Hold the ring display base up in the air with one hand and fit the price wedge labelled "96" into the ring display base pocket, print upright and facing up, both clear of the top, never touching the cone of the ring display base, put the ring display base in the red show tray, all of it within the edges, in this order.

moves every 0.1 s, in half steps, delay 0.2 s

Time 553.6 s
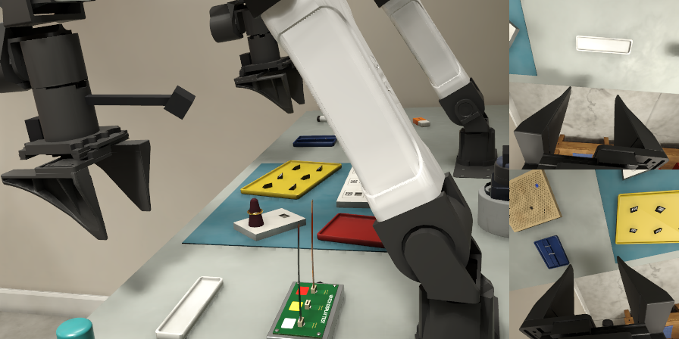C516 R516551532502600498462499408075 L459555395502600500461500408075

hold
R500502493 L502500501501506498500
R496508479499500497494 L506502506504514498500
R496514463499500495500 L508504510506522497500
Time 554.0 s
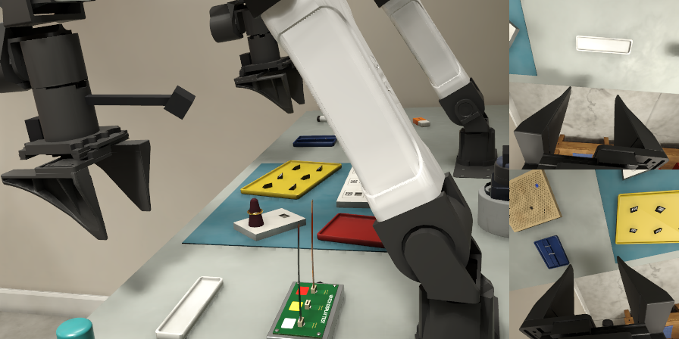C516 R516551531502600498462499408075 L460555395502600500460501408075

R495516450499498495497 L513506517508532495500
R494520443497498494500 L517506522510538494500
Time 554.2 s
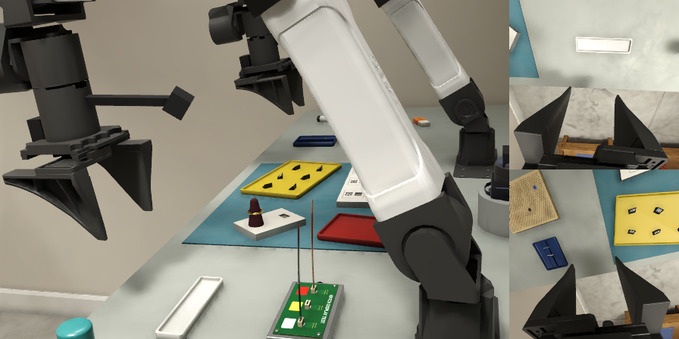C516 R516552528504600498461500408069 L460555396503600502454503411075

R494522443497500494496 L517506522510540494500
R493520440497500494500 L518506520510540494500
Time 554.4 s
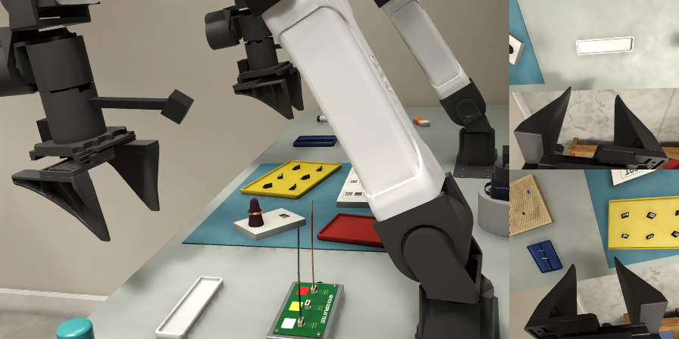C516 R515554523506600497462499407066 L462556398505600504443506418075

R493520440498500492496 L517506519511540497500
R493520438498498492500 L516506521513540498500
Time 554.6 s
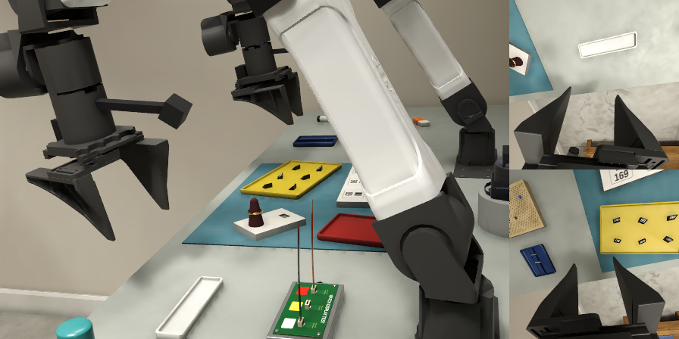C516 R515556517508600496462499408062 L463557400508599507433510427075

R493522438498498492497 L516506521514540496500
R494520439497498494500 L516504521514538496500
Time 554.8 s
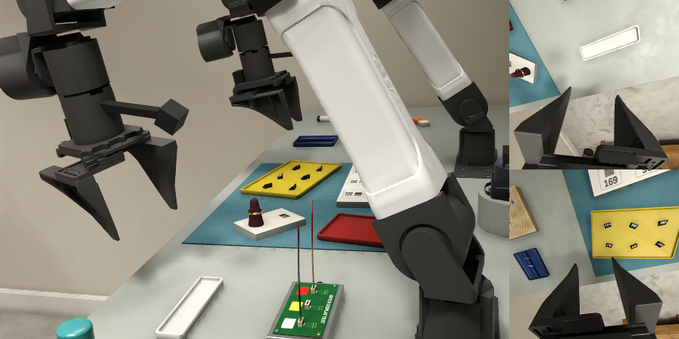C516 R514557512509599496462500407058 L464557401510599509426513434075

R494518439497500494496 L516504521513538498500
R493518438498500492500 L517506522513540498500
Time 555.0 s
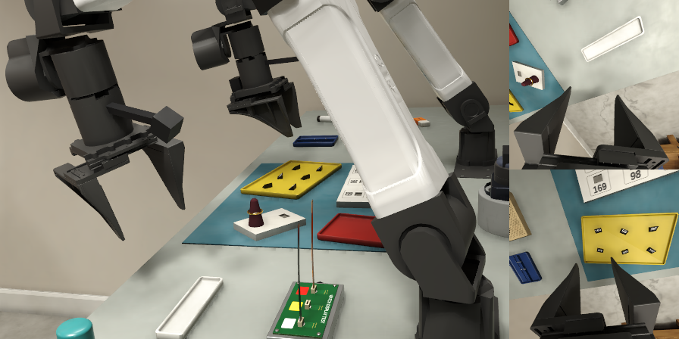C516 R513559506512599495463500407055 L466558403513599511418517445075

R490518438498498492496 L516508524513540498500
R490518438497498494500 L515506523514538499500
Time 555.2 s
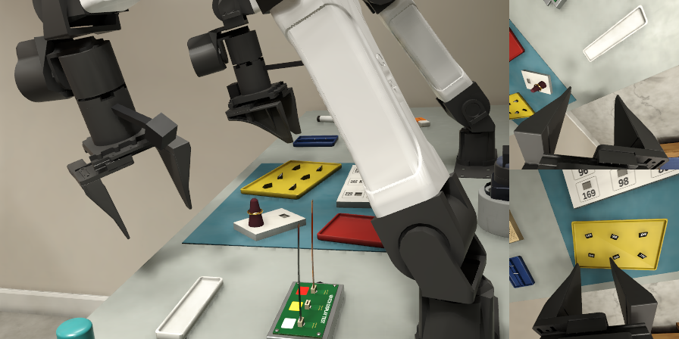C516 R513561500514599494463500407051 L467559405515598514412520457075

R492518439497500494497 L515506523514538499500
R493520438498500492500 L516506524515538497500
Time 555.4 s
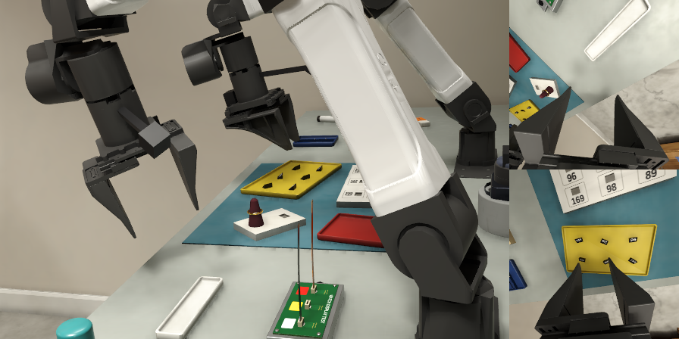C516 R511563494516598494463500407047 L469560408518597516407522471075

R491520437498498492500 L519506527515540497500
R494516448497498494500 L519506527516538500500
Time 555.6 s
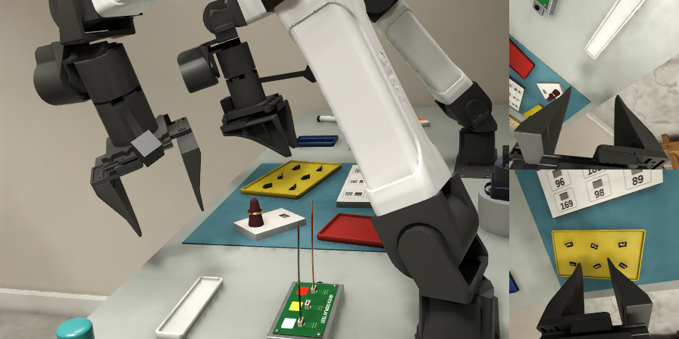C516 R510565487519598493463500407044 L471561410522596518404524487075

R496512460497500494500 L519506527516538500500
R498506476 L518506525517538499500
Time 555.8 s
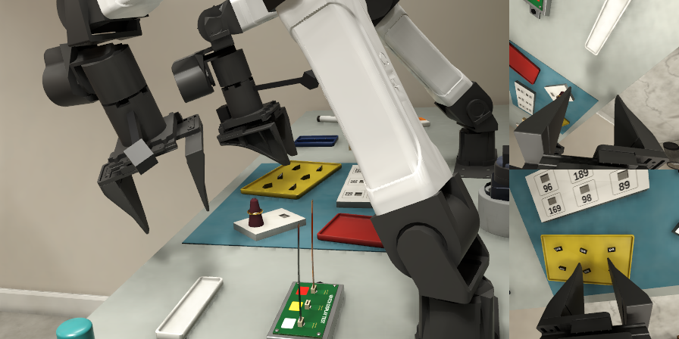C516 R509567481521598492464500407044 L473561413525595520403525502075

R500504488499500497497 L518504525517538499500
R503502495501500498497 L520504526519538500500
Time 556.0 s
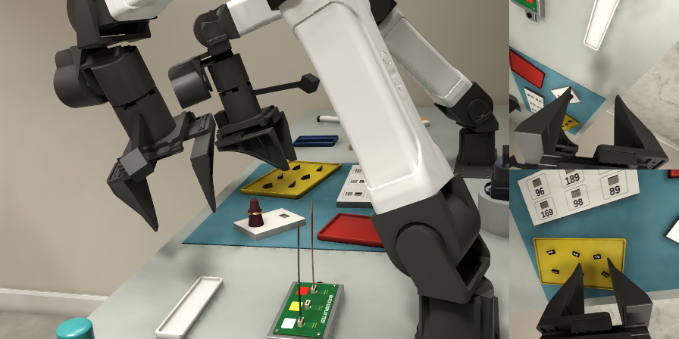C516 R509567479522597491464500407044 L474562415527594522404525512075

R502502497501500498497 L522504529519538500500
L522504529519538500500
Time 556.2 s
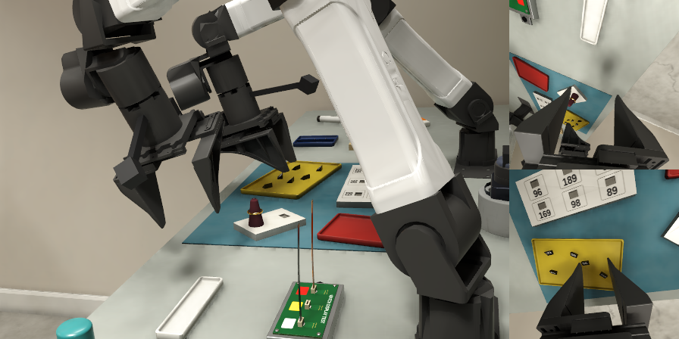C516 R509567478522597491464500407041 L476563418531592524407524529075

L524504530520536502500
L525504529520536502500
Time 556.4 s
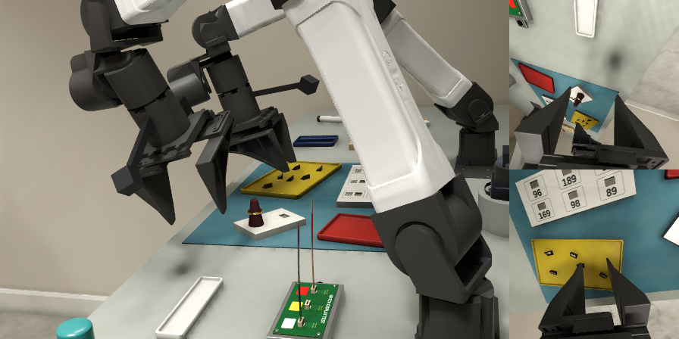C516 R509567478522597492464500407041 L478563420534591525411523539075

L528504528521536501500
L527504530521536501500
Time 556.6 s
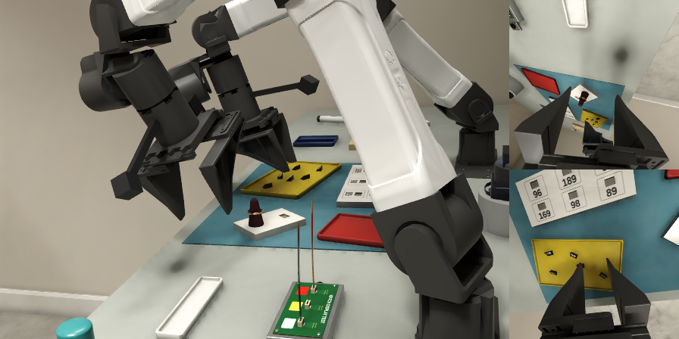C516 R509567478522597492464500407041 L480564423536589527416519551075

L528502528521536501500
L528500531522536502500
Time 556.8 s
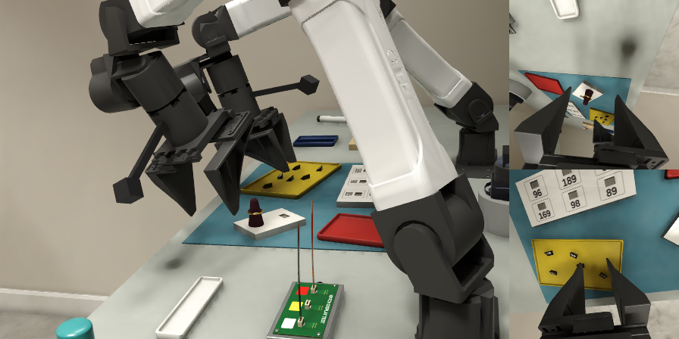C516 R509567478522597491464500407041 L483564426540587528425514564075

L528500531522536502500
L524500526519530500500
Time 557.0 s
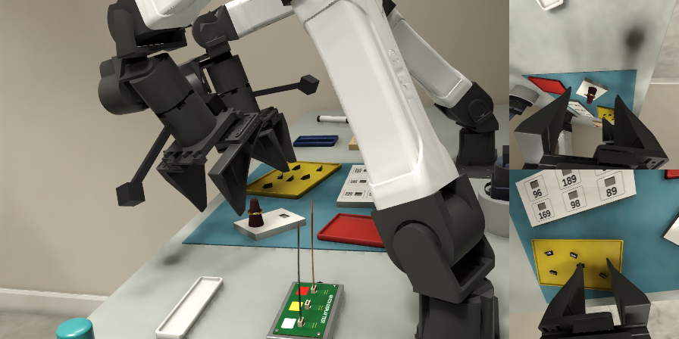C516 R509567478522597491464500407041 L486565429544585529433509574075

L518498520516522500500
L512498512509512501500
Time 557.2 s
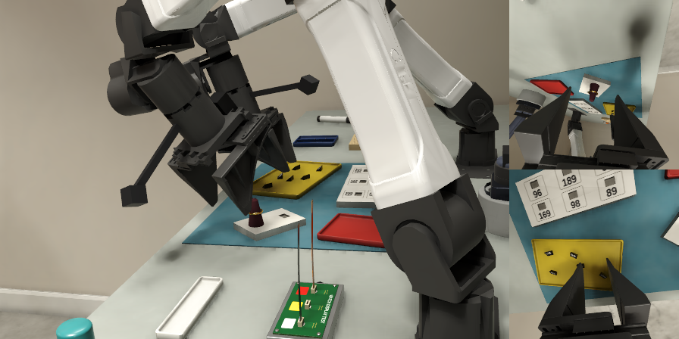C516 R509567478522597491464500407041 L488565431546584530440505580075

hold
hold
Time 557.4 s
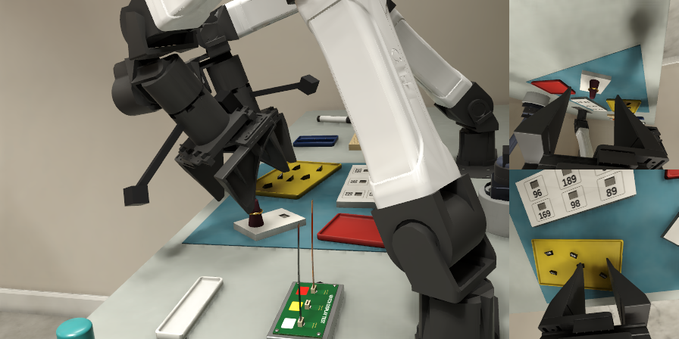C516 R509567478522597491464500407041 L489565433548582531446500584075

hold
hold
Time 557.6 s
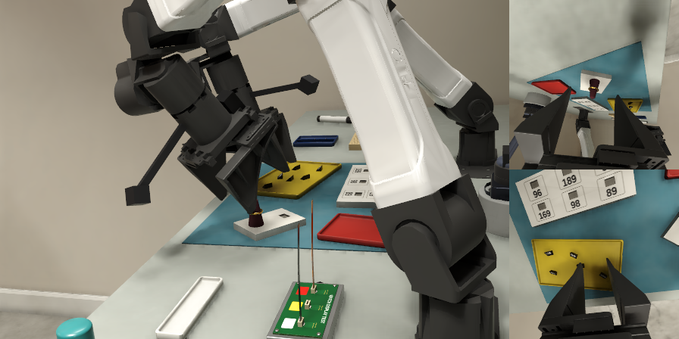C516 R509567478522597491464500407041 L489565433548582531446500584075

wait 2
R503504518494502499497
R504508537489506498495
R505512547487508499500
R503508546486510501500
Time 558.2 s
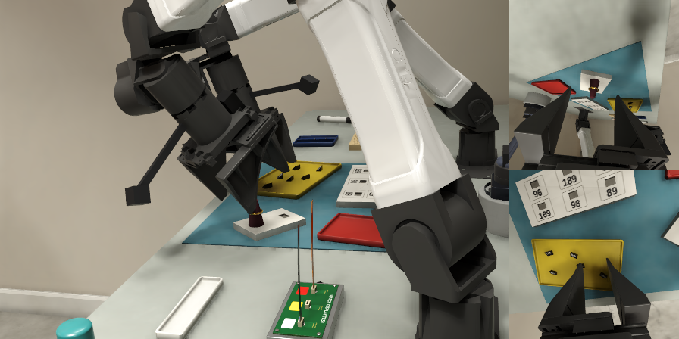C516 R509567479522597490463499407039 L489565433548582531446500584075

R502502529
hold
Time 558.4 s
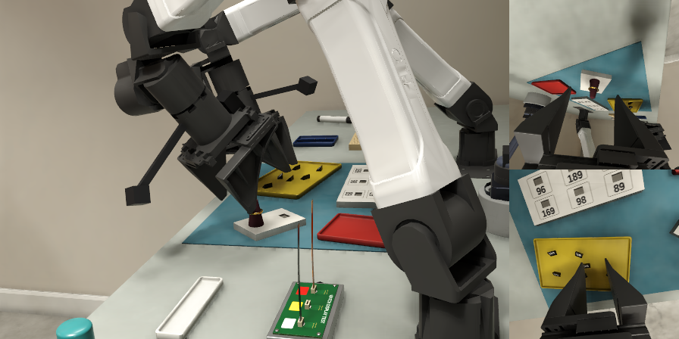C516 R510570485523596484460494408036 L489565433548582531446500584075

hold
hold
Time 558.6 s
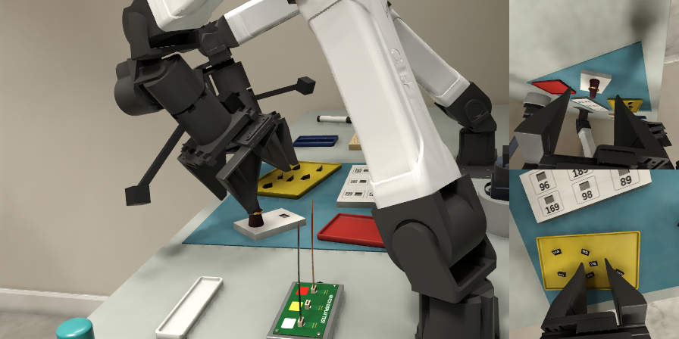C516 R510570488523596481458492409036 L489565433548582531446500584075

hold
R498496499
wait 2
R501502498501500503489 L510510503
R503510499501502503488 L517522507501502503496
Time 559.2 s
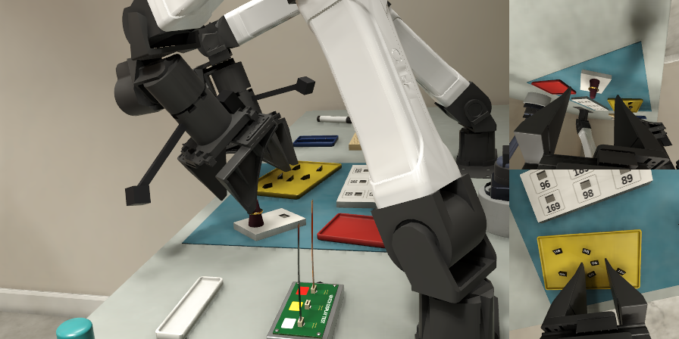C516 R510570488523596481458492410036 L489565433548582531446500584075

R503516502 L519534511501500503500
R503518499 L516536512
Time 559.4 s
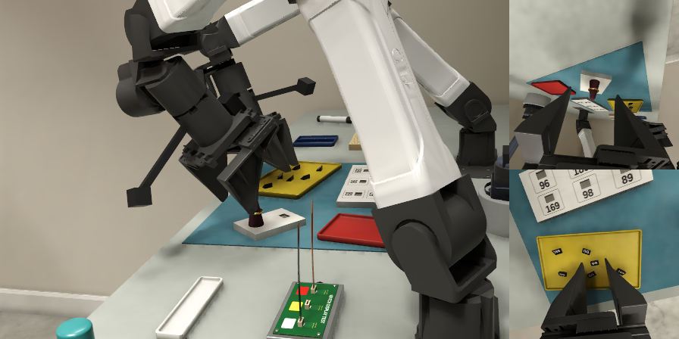C516 R510571488522596481457492410036 L491567434548582530447500584071

R501516498 L509532508499498502500
R501516498 L504528505499500502500
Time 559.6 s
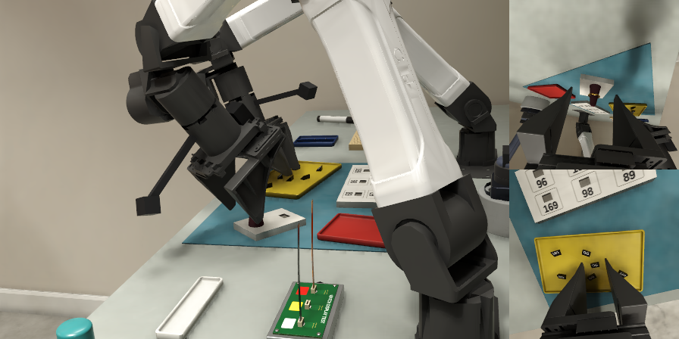C516 R511573488522596481457492410024 L492571435547583531446500584071

R499512502 L502524501
R500508500 L503520499
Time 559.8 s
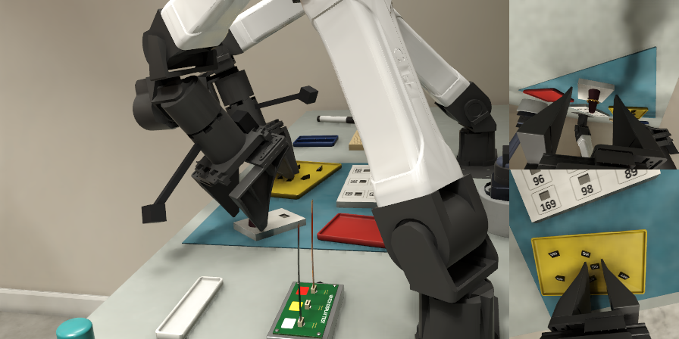C516 R511574488522596481458492410024 L493572436547583531446499584071

hold
hold
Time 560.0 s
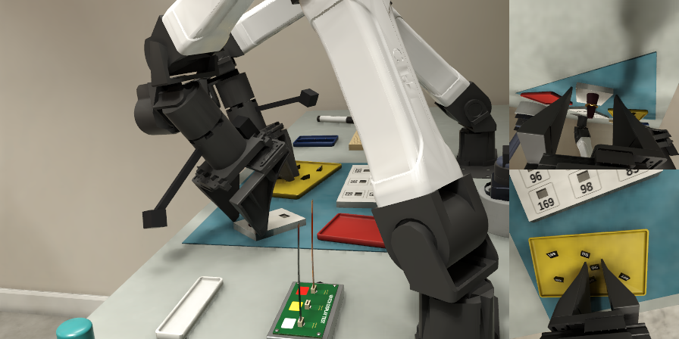C516 R511575488521596481458492410024 L493575436547583531446499584071

R500504500
R500504500500500500488 L501504498498500499481
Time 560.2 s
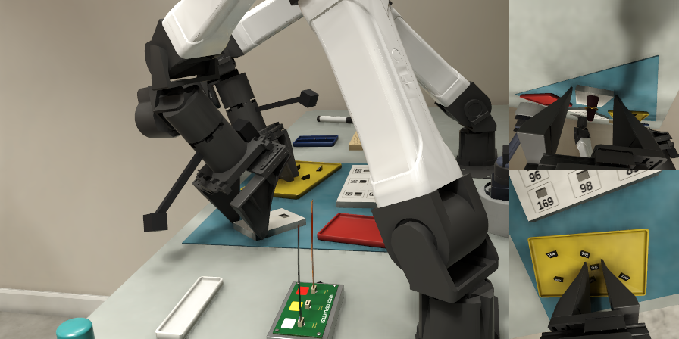C516 R511575488521596481458492410024 L493575436547583531446499584071

hold
hold
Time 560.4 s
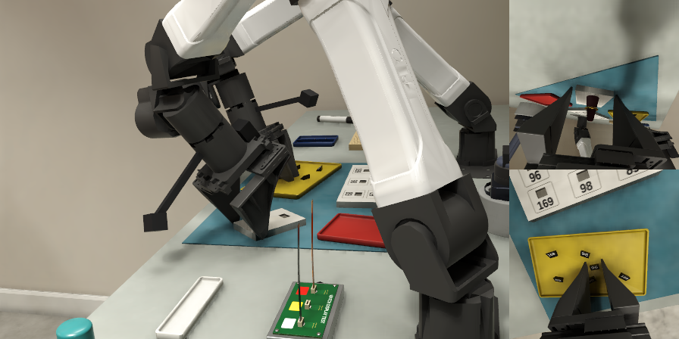C516 R511575488521596481458492410024 L493575436547583531446499584069

hold
hold
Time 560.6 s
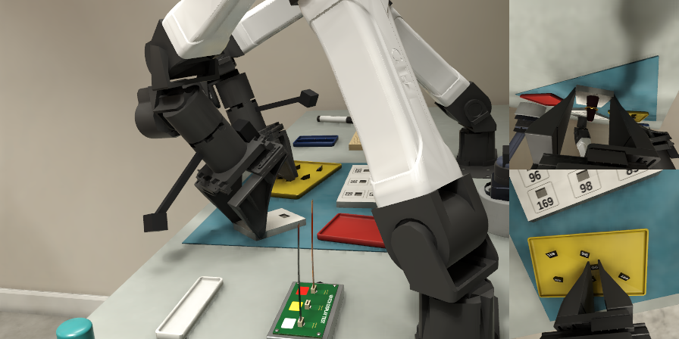C516 R511575488521596481458492410014 L493575436547583531446499584059

R500506500500500500497 L503504499500500500490
hold
hold
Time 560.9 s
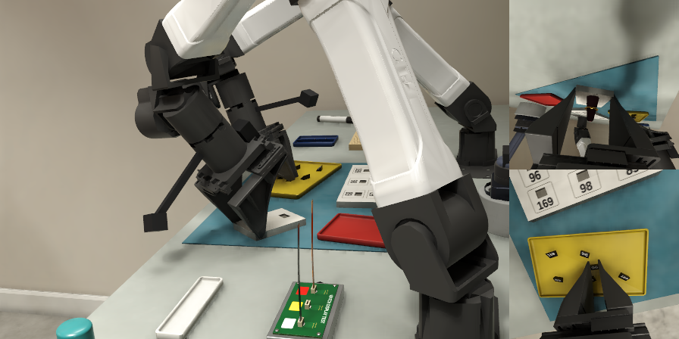C516 R511575488521596481458492410014 L493575436547583531446499584059

R502494501 L502492497
R501482498500502500500 L504480498
R499474486499508502500 L509470501500492500500
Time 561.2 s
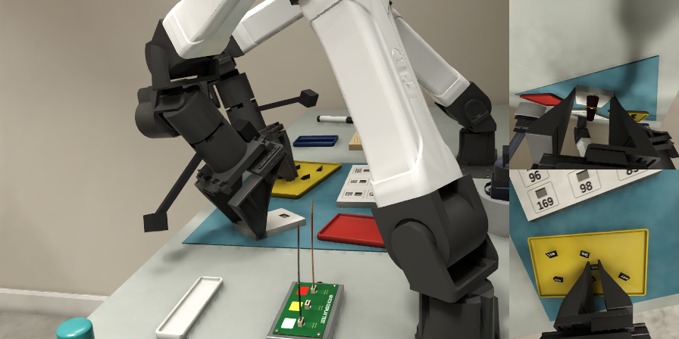C516 R511575488521596481458492410014 L493575436546583531446499584059

R494468475498516503500 L511464502502482501500
R493470461495524504500 L518466501502474501500
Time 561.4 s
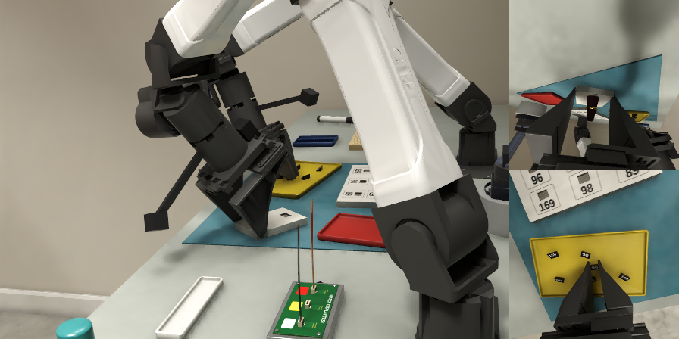C516 R511574488522596481457492410014 L493573435547583530446501584059

R496476451492530502500 L525474501502468501500
R499480446490532501500 L531482499502464501500
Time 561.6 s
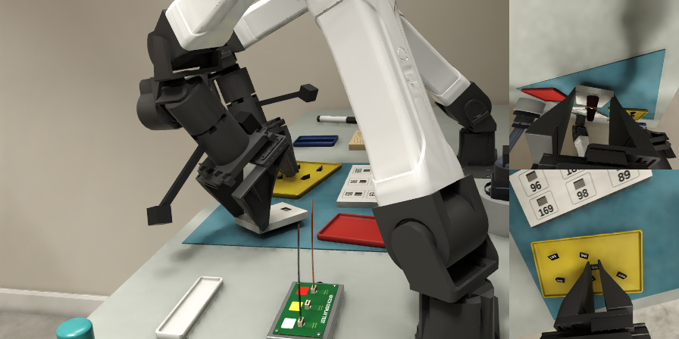C516 R511572486520596480453491412014 L494571435545583533441500581059

R499482446490534501500 L530484497503462499500
R499480446489534498500 L530484497503462499500
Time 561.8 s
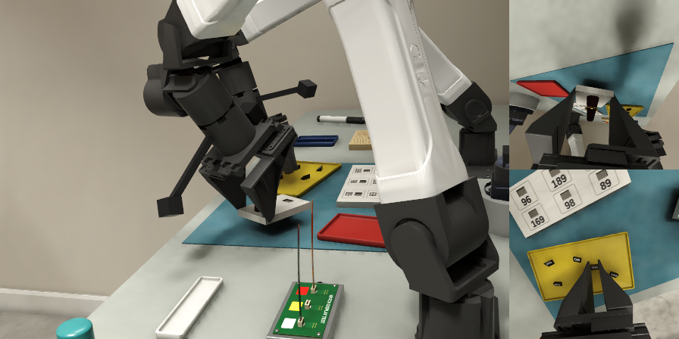C516 R510569480517595474442488419014 L497568435540583538431500572059

R500476449489532498500 L527482497503462499500
R498474448488532497500 L530482497503462502500
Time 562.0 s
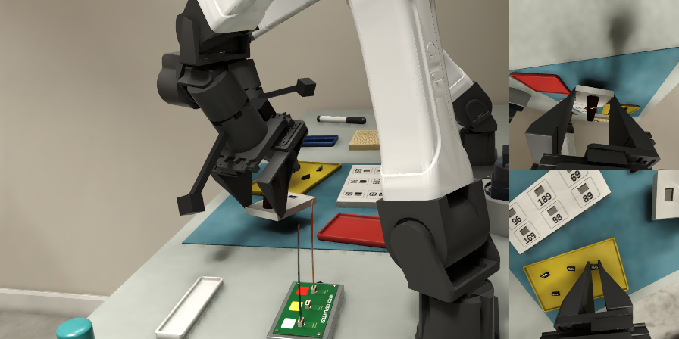C516 R510568475513594470433486427014 L500567435535583544422500562059

R500474449486532496500 L528482496503462502500
R502474450485532494500 L528482496502462501500
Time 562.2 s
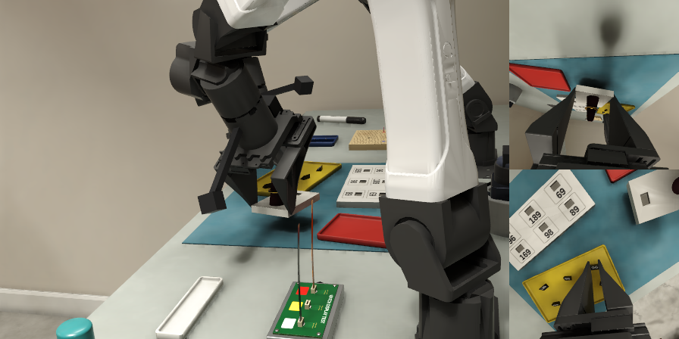C516 R510566471512593466427485433014 L502566434530583547416500554059

R503474451485530494500 L527482497503462499500
R504472454486530492500 L528482500504462500500
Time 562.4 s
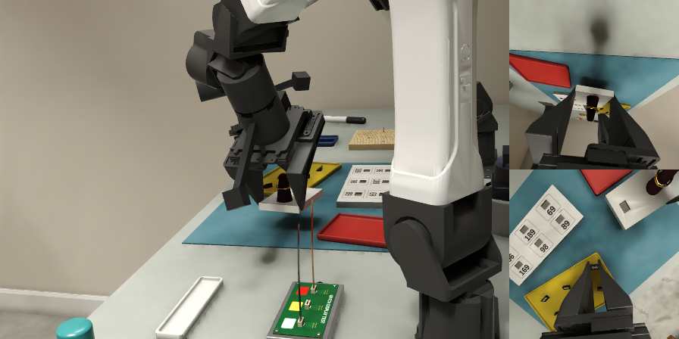C516 R510564466509592461420483442014 L505565434523583551410499543059

R506470455485528491500 L528484500503462502500
R508470456484528488500 L526482499503464502500
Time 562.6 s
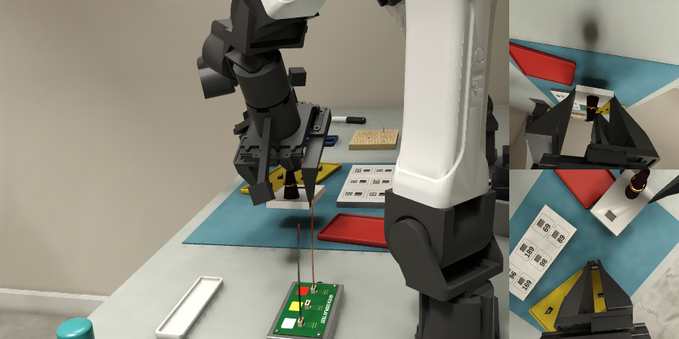C516 R510561460506589454413483455014 L508563433515583553404500527059

R509470457484528488500 L524482498503462502500
R511470458482528487500 L524482498503462502500
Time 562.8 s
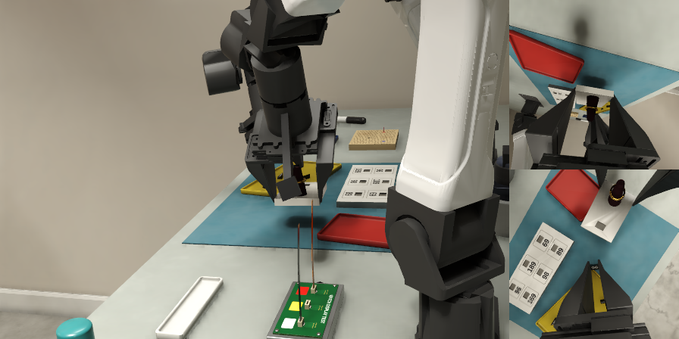C516 R510559457505587451409484462014 L510562433509583555402499518059

R512470460482526487500 L524482498505464503500
R509474468487518487500 L519484500506472501500
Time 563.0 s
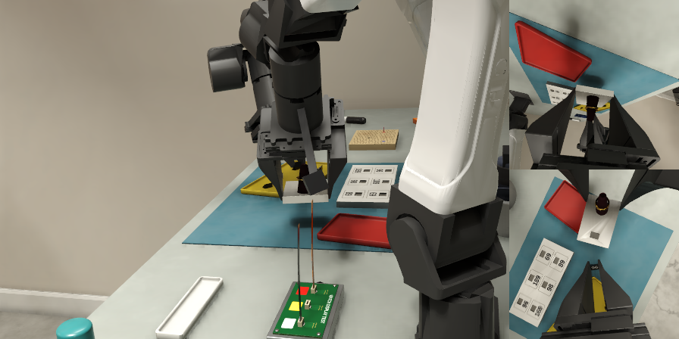C516 R511556453504584446405486472014 L513561432502583555400499505059

R509480477491512492500 L513488501504480500500
R504488489495506497500 L505492503504490500500
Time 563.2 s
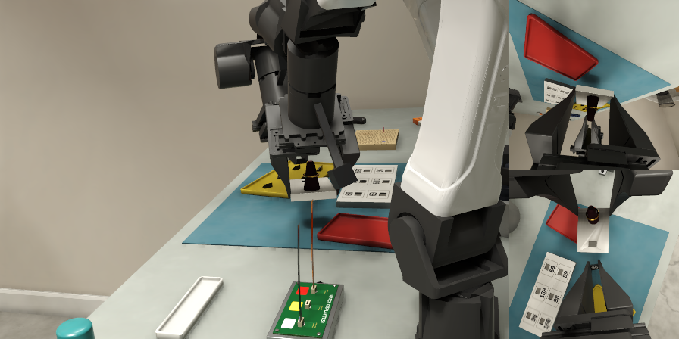C516 R512553449502581441402489481014 L515560431494583555400498492059

hold
R502496497498500499500
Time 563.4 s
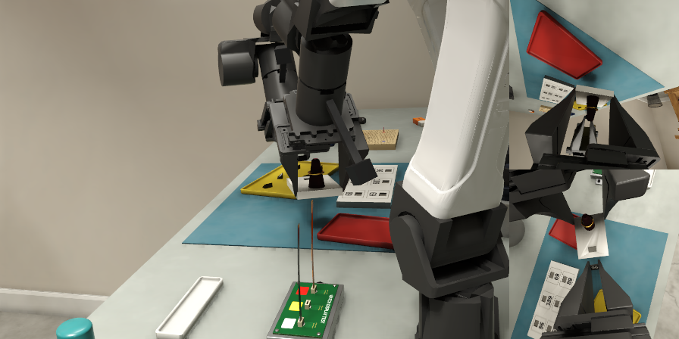C516 R513551447502578438401492487014 L517559431489583555401498484059

L500494507
R501496498
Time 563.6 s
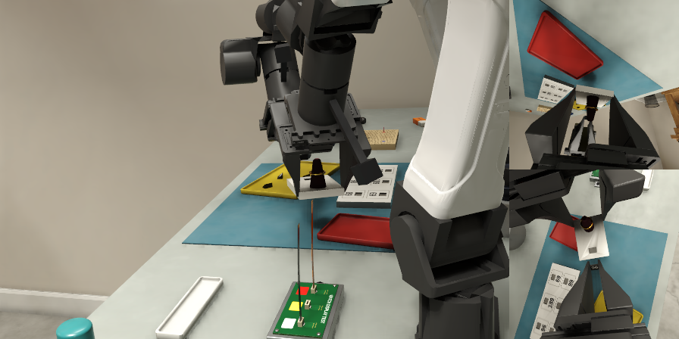C516 R513551446502578438401492487014 L517559430489583555401498483059

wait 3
R504498489498500496500
R506500478495498492500
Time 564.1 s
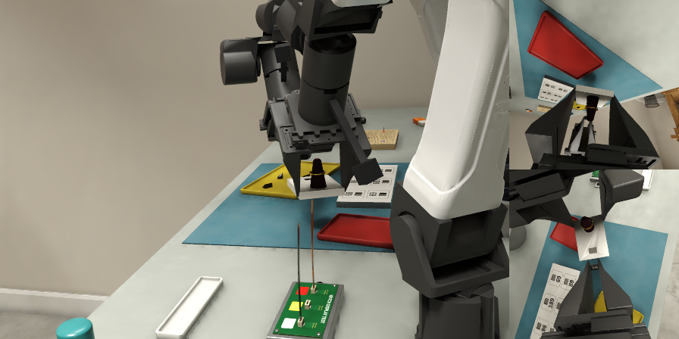C516 R513551446502578437401493487014 L517559430489583555401498483059

R509504468493498489500
R510508464492498486500
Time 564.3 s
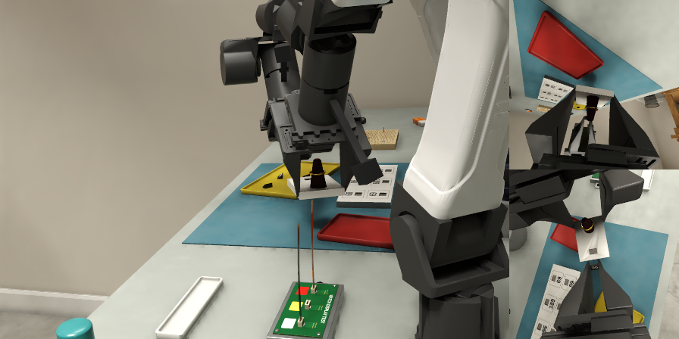C516 R513551445503578437401494488014 L517559430489583555401498483059

R509512466492498486500
R506514474494498490500
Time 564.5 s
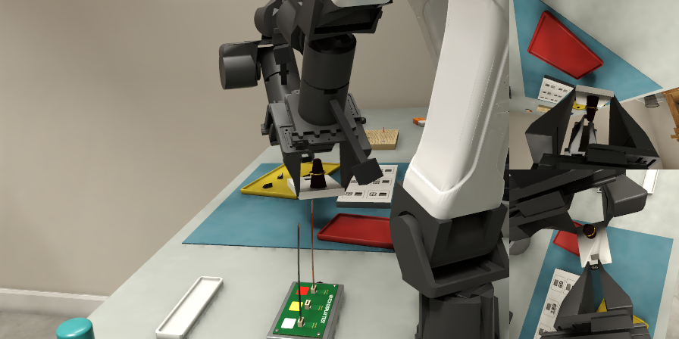C516 R514551442506576435401497487014 L517559430489583555401498483059

R505512484
R502508492
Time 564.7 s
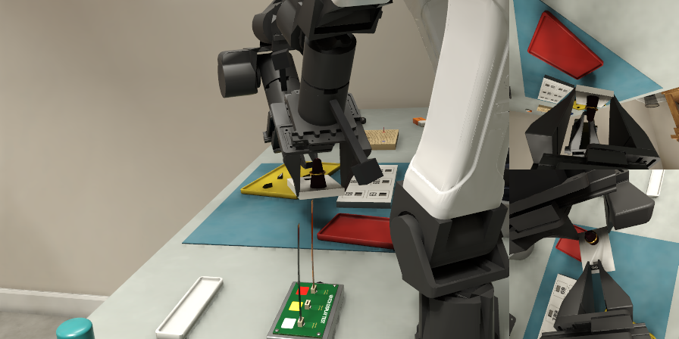C516 R515553439510574433401501486014 L517559430489583555401498483059

hold
hold
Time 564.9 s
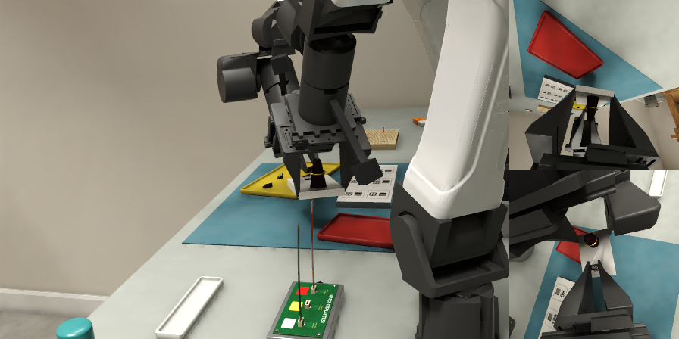C516 R515554438511573433401502486014 L517559430489583555401498483059

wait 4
R502506497
R502510497498500496500
R501512498
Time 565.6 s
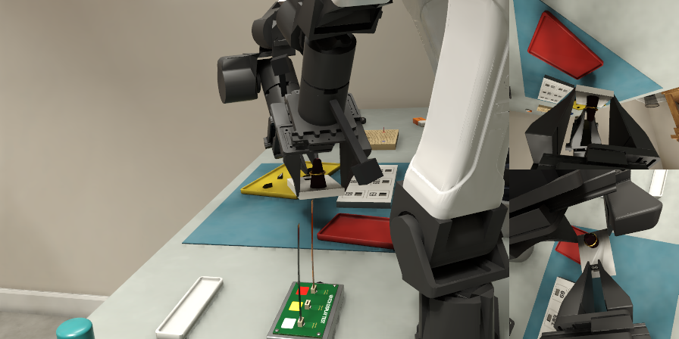C516 R515554438511573433401502486014 L517559430489583555401498483059

R502514497
R500512496499498497500
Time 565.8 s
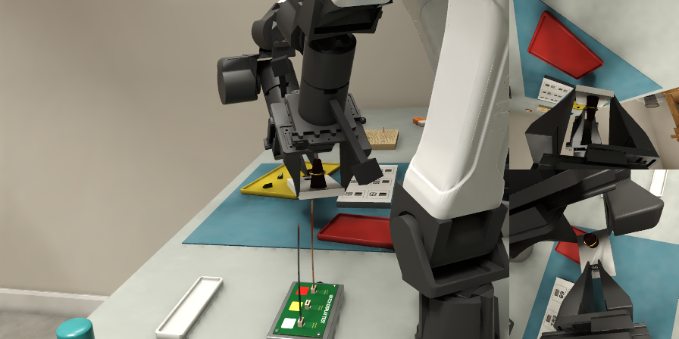C516 R515555438511573432401502486014 L517559430489583555401498483059

R495510497
R492510498
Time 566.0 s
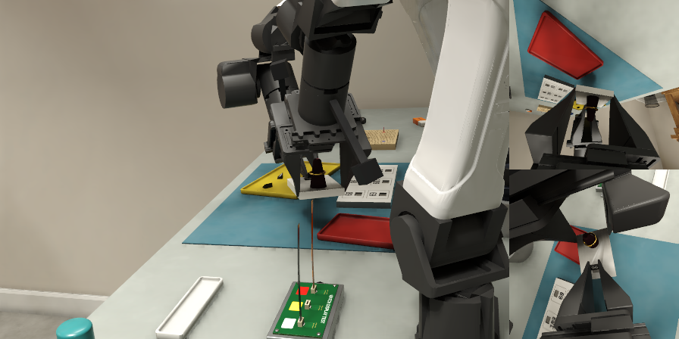C516 R515556438511573432401503486014 L517559430489583555401498483059

R488508500
R491508499 L501492510504500500500
